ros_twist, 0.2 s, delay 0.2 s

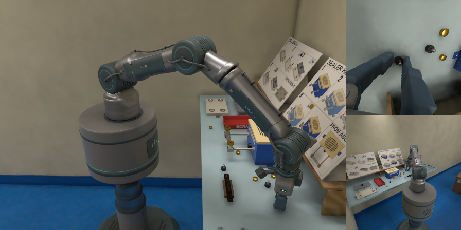R 676 -243 15, 4 26 -97, 17 95 26, 24. Base. Camera 527 -956 644, -24 87 -43, 97 25 -5

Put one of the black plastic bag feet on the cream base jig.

twist: {linear: {x: 0.000, y: 0.000, z: 0.000}, angular: {x: 0.00, y: 0.00, z: 0.00}}
gripper: {position: 0.016}
cmd_vel: {linear: {x: 0.000, y: 0.000}, angular: {z: 0.00}}
